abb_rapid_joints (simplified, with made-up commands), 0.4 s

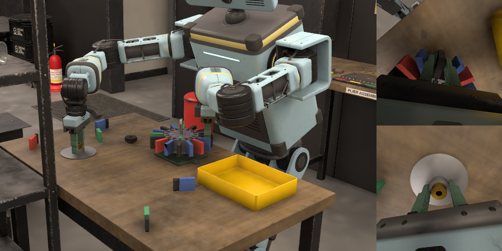R joints 103 42 -92 86 83 -81 -83, 553 -265 19, 0 0 -100, 80 61 0, 39. L joints 103 13 -95 138 78 -91 81, 229 29 69, 0 -1 -100, 69 73 -1, 22. Torso joints 443. Base. Camera 1363 1268 682, -61 -72 -32, -77 64 2
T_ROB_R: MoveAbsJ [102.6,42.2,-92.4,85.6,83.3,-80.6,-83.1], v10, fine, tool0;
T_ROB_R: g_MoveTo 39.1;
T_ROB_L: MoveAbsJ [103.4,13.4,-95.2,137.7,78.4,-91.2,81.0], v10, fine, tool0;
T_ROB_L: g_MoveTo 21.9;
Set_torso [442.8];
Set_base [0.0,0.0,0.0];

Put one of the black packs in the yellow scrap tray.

T_ROB_R: MoveAbsJ [102.6,42.2,-92.4,85.6,83.3,-80.7,-83.1], v10, fine, tool0;
T_ROB_R: g_MoveTo 29.1;
T_ROB_L: MoveAbsJ [103.5,13.2,-95.1,137.8,78.6,-91.3,81.4], v10, fine, tool0;
T_ROB_L: g_MoveTo 0.0;
